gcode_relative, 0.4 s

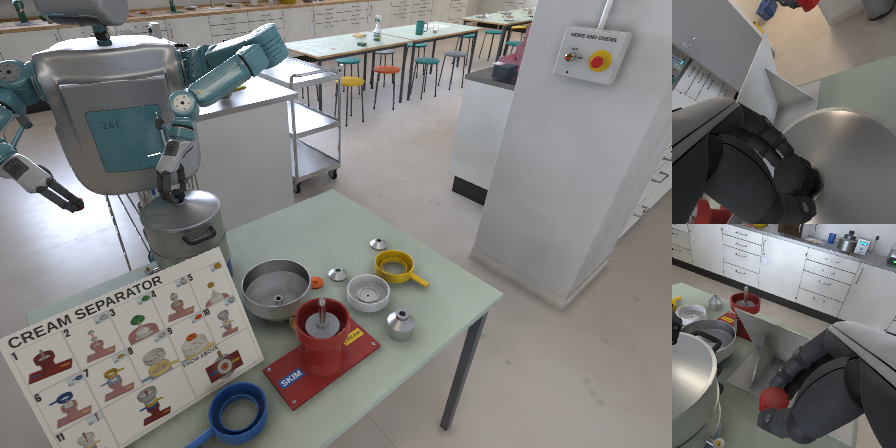R 483 -120 361, -17 47 -87, 94 35 0, 20, tips 15 28 125, 21 63 126, 5 63 125. L 430 95 303, 0 1 -100, -84 55 1, 44, tips 15 -17 124, 21 -76 125, 4 -76 125. Base. Camera 1406 126 824, -75 33 -57, 40 92 0

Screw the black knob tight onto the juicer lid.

T1 G91 G1 X0.0 Y0.0 Z0.0 A0.0 B0.0 C0.0 S5.2
T2 G91 G1 X1.4 Y0.2 Z0.9 A0.0 B0.3 C42.5 S44.9
